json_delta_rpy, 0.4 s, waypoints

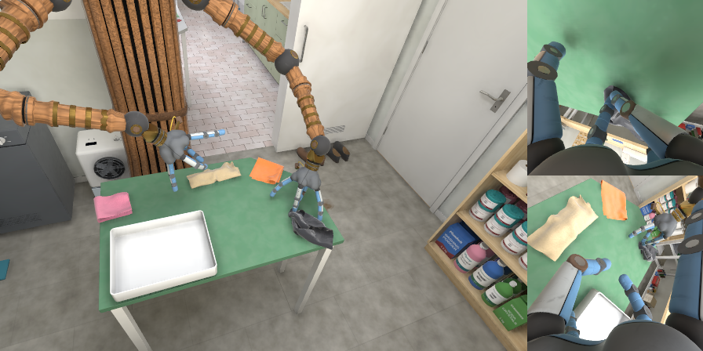R 525 149 1062, 7 71 -70, 98 9 19, 28, tips 0 -24 179, 144 0 160, 0 24 179, -146 0 158. L 687 515 870, 30 -36 -88, -56 68 -47, 0, tips 0 0 179, 116 0 177, -4 -13 185, -115 0 177. Base. Camera 1378 15 1860, -64 30 -70, 34 94 9

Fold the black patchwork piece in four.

{"right": {"position": {"x": 0.2, "y": 0.0, "z": 0.0}, "rotation": {"roll": -0.5, "pitch": 0.0, "yaw": 0.2}, "thumb": {"thumb_x": 0.0, "thumb_y": -0.9, "thumb_z": -0.4}, "index": {"index_x": 3.2, "index_y": 0.0, "index_z": -3.2}, "middle": {"middle_x": 0.0, "middle_y": 0.1, "middle_z": 0.4}, "ring": {"ring_x": 0.4, "ring_y": 0.0, "ring_z": 0.2}}, "left": {"position": {"x": 0.1, "y": -0.1, "z": -0.6}, "thumb": {"thumb_x": 0.0, "thumb_y": -16.3, "thumb_z": -9.8}, "index": {"index_x": -0.4, "index_y": 0.0, "index_z": 0.2}, "middle": {"middle_x": 4.4, "middle_y": 34.0, "middle_z": -21.1}, "ring": {"ring_x": -0.1, "ring_y": 0.0, "ring_z": -0.1}}}
